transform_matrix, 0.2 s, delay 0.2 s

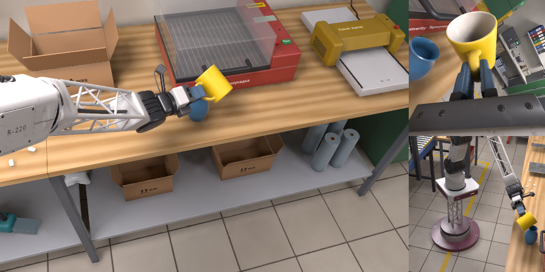R 984 -35 201, 90 -40 -16, -7 -50 86, 14. Camera 278 -397 981, 57 27 -78, 48 -87 6
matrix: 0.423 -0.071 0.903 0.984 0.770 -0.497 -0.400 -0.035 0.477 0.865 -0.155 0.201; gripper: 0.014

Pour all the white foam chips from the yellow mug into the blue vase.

matrix: 0.426 -0.065 0.902 0.985 0.803 -0.432 -0.411 -0.038 0.416 0.900 -0.132 0.197; gripper: 0.000
